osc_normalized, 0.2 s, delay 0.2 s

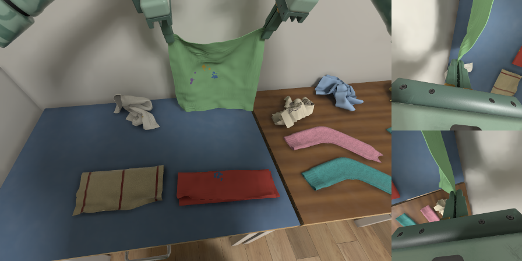R 642 -176 1091, 31 17 -94, 94 9 33, 2. L 620 65 1092, 34 -11 -93, -94 -10 -33, 2. Base. Head 0 52. Camera 173 0 1292, 62 0 -79, 0 -100 0

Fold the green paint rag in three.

[0.002, 0.000, -0.006, 0.000, 0.000, 0.000, 0.93, 0.002, 0.000, -0.004, 0.000, 0.000, 0.000, 0.93, 0.000, 0.000, 0.000, 0.000, 0.000]
